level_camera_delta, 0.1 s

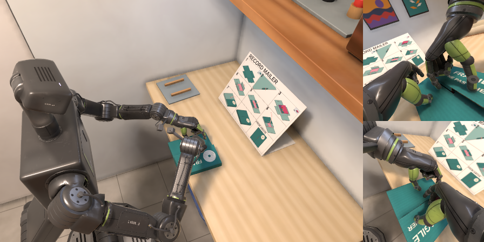R 27 1017 718, -25 96 10, 58 7 81, 37, tips 16 11 125, 15 82 125, 6 43 74, -10 40 67, -21 39 60. L 66 1013 781, 45 85 -29, -88 47 2, 36, tips 16 -12 124, 15 -82 125, 6 -43 74, -10 -40 66, -21 -39 59. Base. Camera 1062, -1 75 66, 100 1 0

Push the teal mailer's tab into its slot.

R500501500500500500501t500499500i500500500m500500500r499500500l500500500 L499505500500500500508t497509500i500500500m500500500r500500500l500500500 B500500500
